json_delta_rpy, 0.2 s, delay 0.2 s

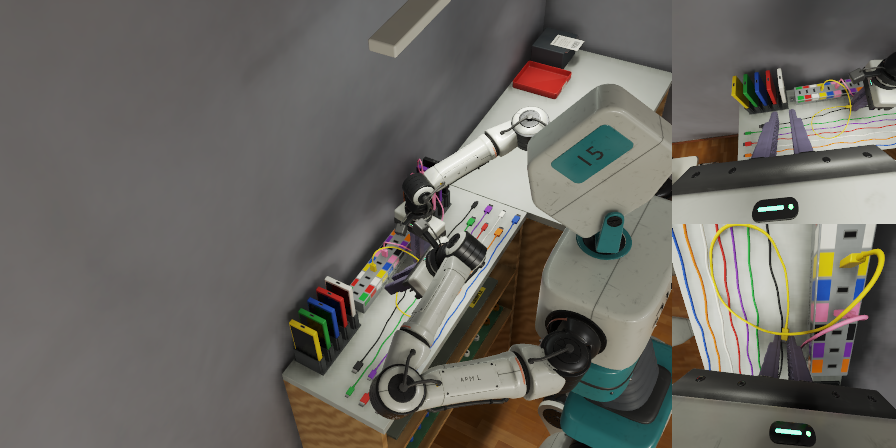R 526 -83 13, 0 0 -100, 98 -18 0, 13. L 442 173 244, 64 0 -76, -1 -100 -1, 20. Base. Camera -139 1036 1544, 44 -53 -72, -83 -55 -11

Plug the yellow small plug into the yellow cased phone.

{"right": {"position": {"x": 0.0, "y": 0.1, "z": 9.0}, "grip": 0.00}}
